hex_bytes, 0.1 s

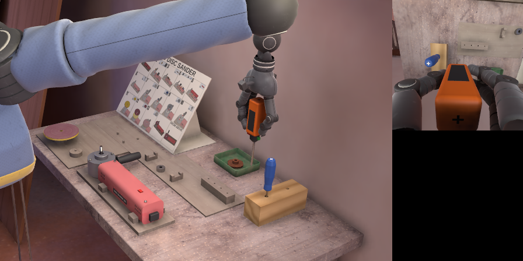R 212 762 1576, -2 100 0, -57 -1 82, 35, tips 0 -30 177, 15 28 178, -15 28 178. Base. Camera 1026, 2 45 89, 100 -5 0

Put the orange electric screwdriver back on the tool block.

71670F828800800800DD4800800800800800800800800800800800800
